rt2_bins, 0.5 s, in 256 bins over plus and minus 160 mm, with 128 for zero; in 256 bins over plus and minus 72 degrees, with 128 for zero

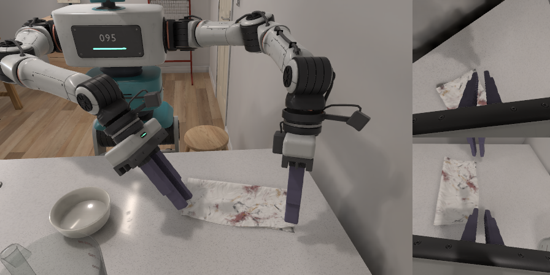R 615 217 58, 31 56 -77, 92 -38 9, 16. L 666 429 57, 28 -1 -96, 86 -44 26, 16. Camera 986 234 453, -83 7 -55, 8 100 1

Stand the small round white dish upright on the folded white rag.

0 125 124 135 128 128 128 172 126 119 134 128 129 126 172
